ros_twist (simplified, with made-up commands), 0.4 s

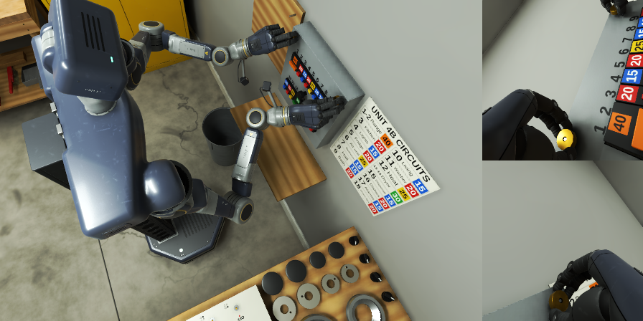R 619 -152 1332, 100 -3 1, -3 -77 64, 18, tips 14 30 124, 24 64 125, 5 63 125, -10 41 57, -22 42 51. L 626 119 1331, 100 -2 0, 1 65 -76, 19, tips 15 -32 124, 24 -66 125, 6 -64 125, -10 -42 56, -22 -42 51. Base. Camera 141 -443 1989, 20 34 -92, 90 -44 3

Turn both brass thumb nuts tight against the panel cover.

right_twist: {linear: {x: 0.000, y: 0.002, z: 0.003}, angular: {x: 2.01, y: -0.05, z: 0.01}}
right_gripper: {position: 0.003}
right_thumb: {thumb_x: 0.002, thumb_y: -0.003, thumb_z: 0.002}
right_index: {index_x: 0.000, index_y: 0.000, index_z: 0.000}
right_middle: {middle_x: 0.000, middle_y: 0.000, middle_z: 0.000}
right_ring: {ring_x: 0.001, ring_y: 0.004, ring_z: -0.002}
right_little: {little_x: 0.000, little_y: 0.000, little_z: 0.000}
left_twist: {linear: {x: 0.000, y: 0.004, z: 0.003}, angular: {x: 1.23, y: -0.02, z: 0.01}}
left_gripper: {position: 0.003}
left_thumb: {thumb_x: 0.000, thumb_y: -0.005, thumb_z: -0.003}
left_index: {index_x: 0.001, index_y: 0.005, index_z: 0.000}
left_middle: {middle_x: 0.000, middle_y: 0.004, middle_z: -0.003}
left_ring: {ring_x: 0.001, ring_y: -0.003, ring_z: 0.000}
left_little: {little_x: 0.000, little_y: 0.000, little_z: 0.000}
cmd_vel: {linear: {x: 0.000, y: 0.000}, angular: {z: 0.000}}
